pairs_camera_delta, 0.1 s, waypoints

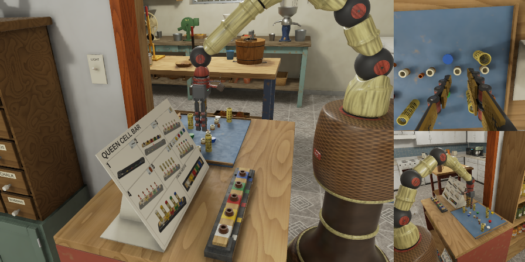R 25 -29 1250, 4 91 41, -31 40 -86, 33. Base. Camera 595, -4 -91 -42

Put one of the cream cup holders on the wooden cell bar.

position x=+1 y=+30 z=+20 rotation rx=+0.2 ry=-0.1 rz=+0.1 | base forward=+0 left=+0 turn_left=+0.0
